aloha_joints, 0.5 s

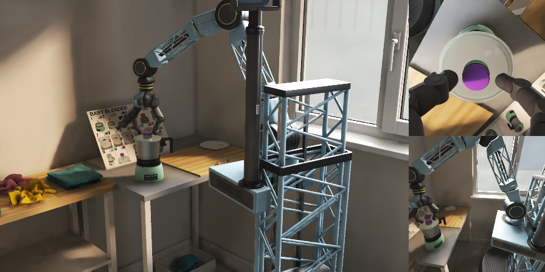R joints -11 22 20 104 -6 57 -13, 602 292 233, -4 3 -100, 69 72 -1, 50, tips 0 -37 176, 30 124 157, 0 35 178, -30 121 161. Torso joints 440. Base. Camera -1301 1128 776, 83 -49 -27, -51 -86 0
[-0.196, 0.376, 0.349, 1.808, -0.096, 1.001, -0.227, 0.33, 0.000, -0.037, 0.176, 0.030, 0.124, 0.157, 0.000, 0.035, 0.178, -0.030, 0.121, 0.161, 0.440, 0.000, 0.000, 0.000]

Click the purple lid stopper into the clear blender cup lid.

[-0.180, 0.286, 0.358, 1.833, -0.071, 1.056, -0.242, 0.59, 0.000, -0.059, 0.176, 0.030, 0.125, 0.157, 0.000, 0.057, 0.178, -0.030, 0.126, 0.157, 0.440, 0.000, 0.000, 0.000]
